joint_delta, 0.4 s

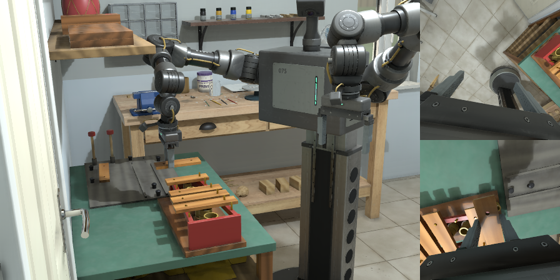R joints 109 33 -119 106 -71 10 9, 509 -272 168, -2 -4 -100, -48 -88 4, 41. L joints -38 140 43 100 -76 35 138, 499 389 364, 0 0 -100, 0 -100 0, 110. Torso joints 724. Base. Camera 1559 967 740, -68 -67 -29, -70 72 -3

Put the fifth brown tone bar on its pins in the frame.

R476393529436520510550493 L500500500501500500501500
